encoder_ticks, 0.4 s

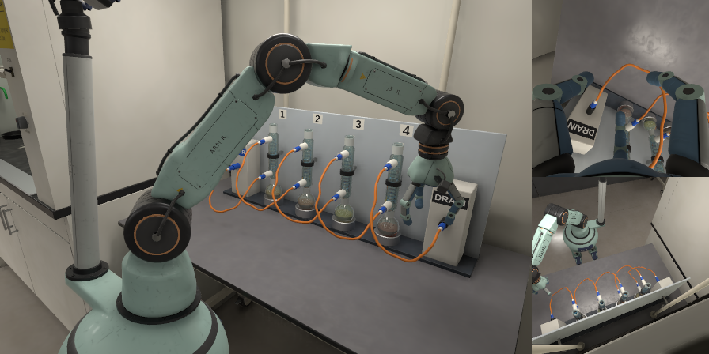R joints 41 28 78 9 64 -136, 445 -364 251, 9 -2 -100, -3 100 -2, 84, tips 0 -50 146, 43 25 147, -43 25 147. Torso joints 264. Base. Camera -368 -545 629, 72 59 -35, 63 -77 -1
2512,2364,2933,2151,2772,504,84,0,-50,146,43,25,147,-43,25,147,264,0,0,2048

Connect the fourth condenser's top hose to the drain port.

2517,2354,2941,2147,2776,501,84,0,-50,146,44,25,146,-43,25,147,264,0,0,2048
